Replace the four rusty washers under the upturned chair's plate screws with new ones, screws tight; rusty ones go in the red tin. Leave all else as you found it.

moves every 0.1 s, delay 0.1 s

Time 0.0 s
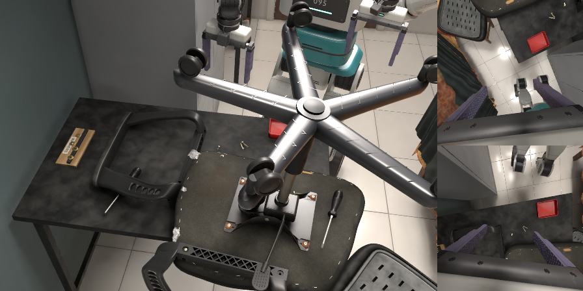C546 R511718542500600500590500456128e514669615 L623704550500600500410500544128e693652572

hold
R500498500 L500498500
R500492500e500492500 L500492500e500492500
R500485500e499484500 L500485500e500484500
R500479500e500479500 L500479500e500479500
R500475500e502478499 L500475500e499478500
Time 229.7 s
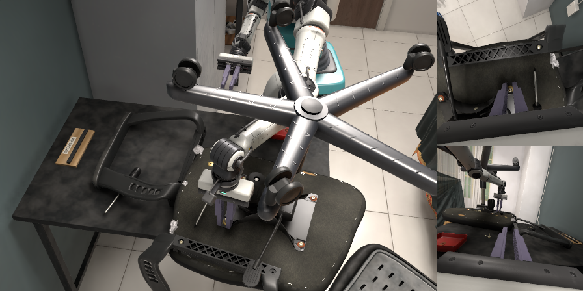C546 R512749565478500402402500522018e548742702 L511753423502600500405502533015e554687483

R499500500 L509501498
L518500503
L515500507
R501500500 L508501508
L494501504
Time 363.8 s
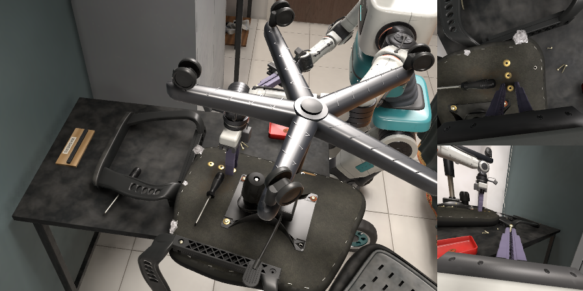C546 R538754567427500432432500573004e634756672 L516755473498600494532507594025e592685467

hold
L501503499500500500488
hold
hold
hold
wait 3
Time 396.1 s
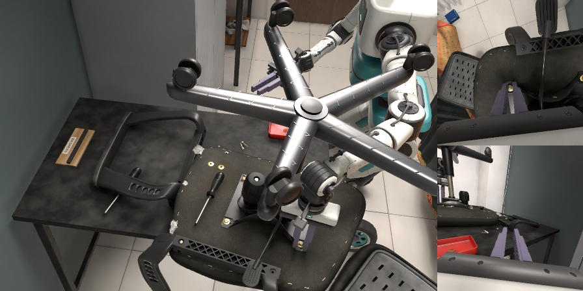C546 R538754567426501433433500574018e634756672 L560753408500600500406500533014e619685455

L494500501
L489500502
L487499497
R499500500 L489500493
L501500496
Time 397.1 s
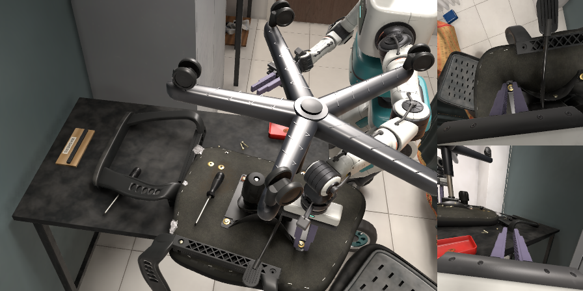C546 R537754567426501433433500574018e634756672 L561753409499600500406499533015e621684455

R500500499 L484500493
L488501492
R499500501 L501501496
L514501501
L518500506
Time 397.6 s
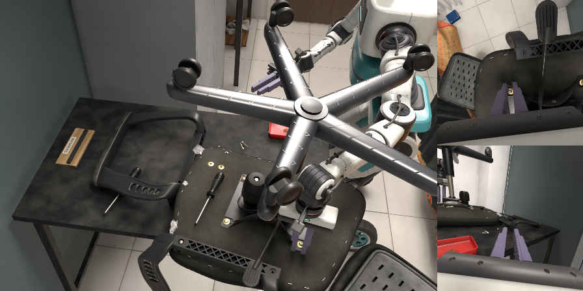C546 R538754567426501433433500574018e634756672 L560753406500600500406500533014e618685455

L513500508
L499499505
R501500499 L487499499
L483500493
R500501500 L488501492
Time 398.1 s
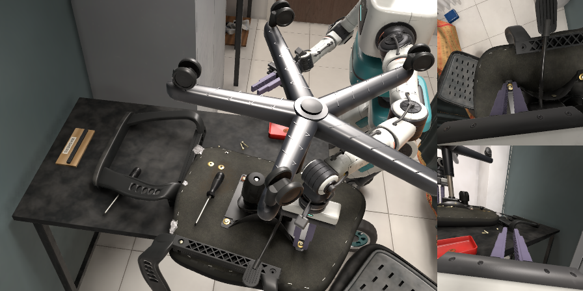C546 R538754567426500432432500574018e634756671 L560753408501600500405501532015e615686456

L502501496
R499500501 L514501501
L517500506
L513500508e521494495
L499499505
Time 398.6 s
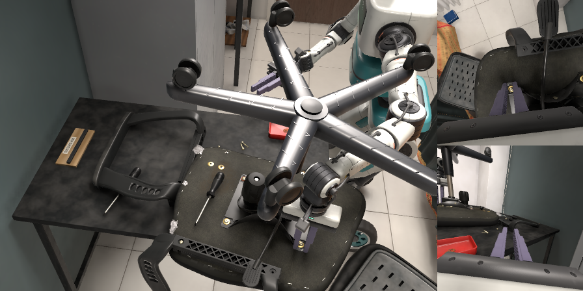C546 R537754567426501433433500574018e634756672 L561753408499600500406499533015e620684455

R501499499 L487499499
L483500493
R500500500 L488501492
L501501495
R499501501 L514500501
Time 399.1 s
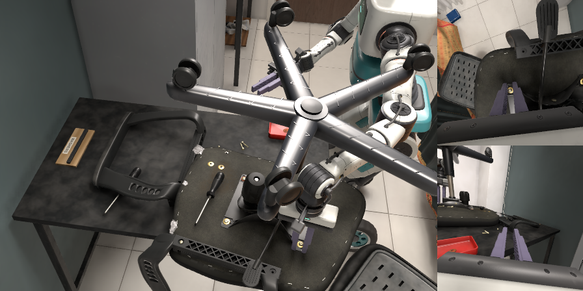C546 R538754567426501432432500574018e634756671 L559753406502600500405502532015e613687457

L517499506
L513500508
L499500505
R501499499 L487499499
L483499493
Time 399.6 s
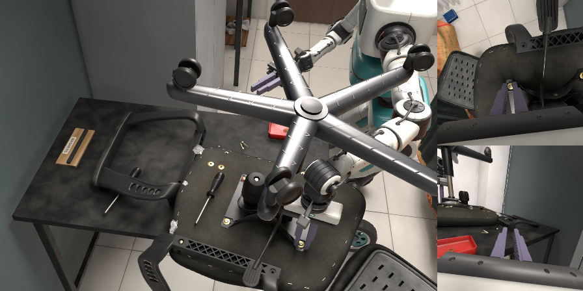C546 R538754567426501433433500574018e634756672 L560753409500600500405500533014e618685455

L488501492
L502501496
R499501501 L513501500
R500500501 L509500504
R501500500 L502500506
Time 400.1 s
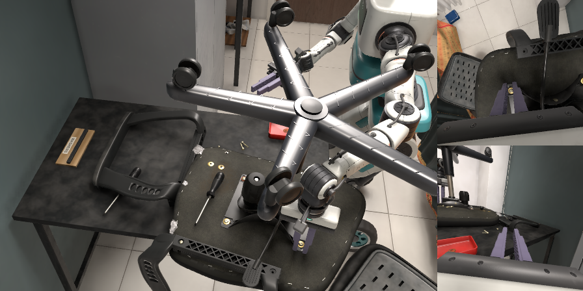C546 R537754567426501433433500574018e634756672 L560753407499600500406499533015e619685455

L499500504
hold
hold
hold
hold
L499500500
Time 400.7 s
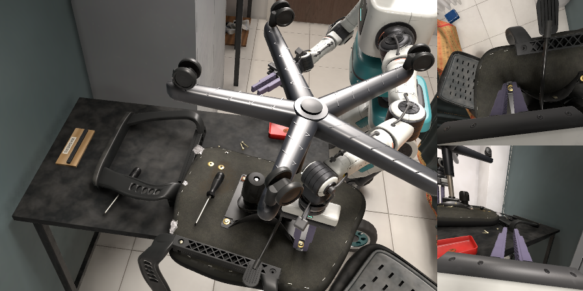C546 R538754567426501433433500574018e634756672 L560753408500600500405500533014e619685455

L494500502
L490500502
L488500497
L489500493
L501500496
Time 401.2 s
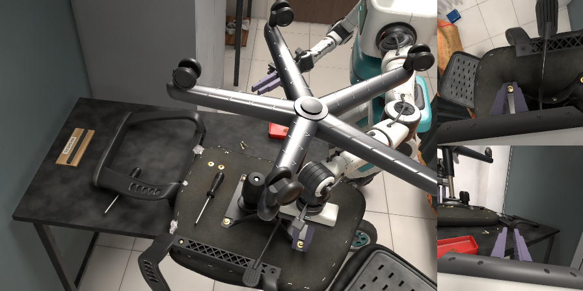C546 R538754567426501432432500574018e634756671 L559753407502600500405502532015e615686456

L513500501
L516500506
L512500508
L499500505
L488500499
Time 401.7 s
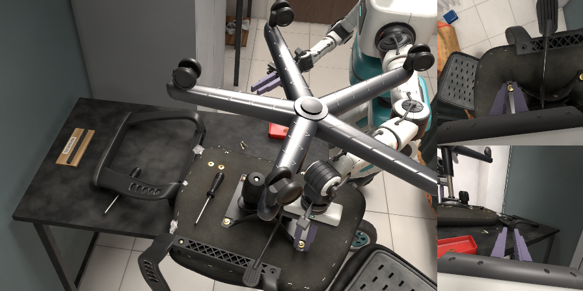C546 R538754567426501433433500574018e634756672 L561753409498600500406498533015e621684455

L485500494
L488501492
L501501495
L513501500
L510500504
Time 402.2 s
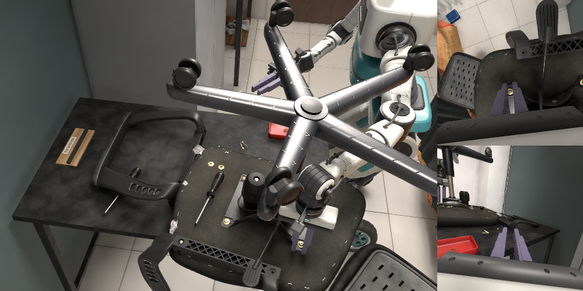C546 R538754567426501432432500574018e634756672 L560753406500600500405500533014e618685455

L502500506
L499500504
hold
hold
L494500502
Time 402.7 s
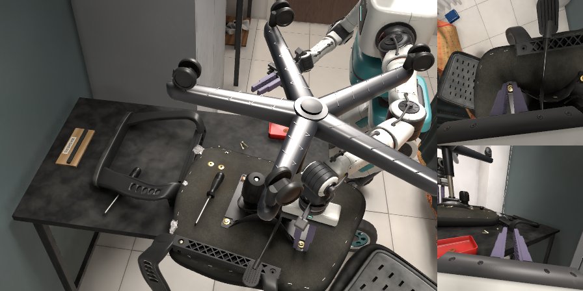C546 R538754567426501433432500574018e634756672 L560753408500600500405500533014e619685455

L489500502
L488501497
L489501493
L501501496
L513500500
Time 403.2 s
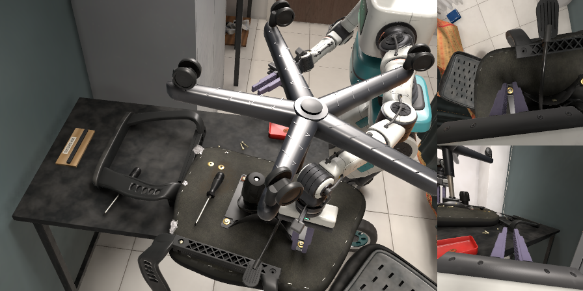C546 R538754567426501432432500574018e634756672 L559753406502600500405502532015e615686456

L516500505
L512501508
L499501506
L488501500
L485500494
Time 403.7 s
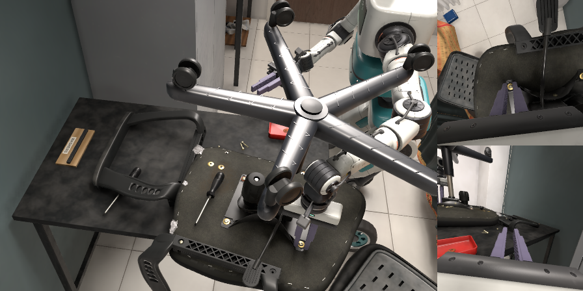C546 R538754567426501433433500574018e634756672 L560753409500600500405500533014e618685455

L488500492
L501501495
L513501500
L510501504
L502501506
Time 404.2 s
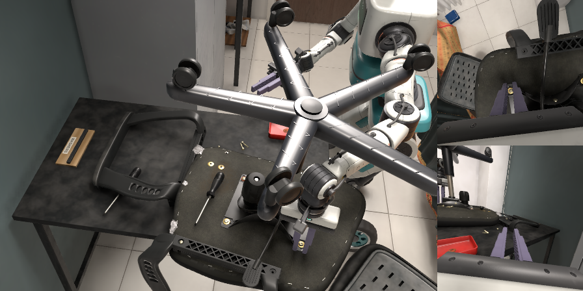C546 R538754567426501433433500574018e634756672 L560753406499600500406499533015e618685455

L499501504
hold
hold
hold
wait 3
Le500502499
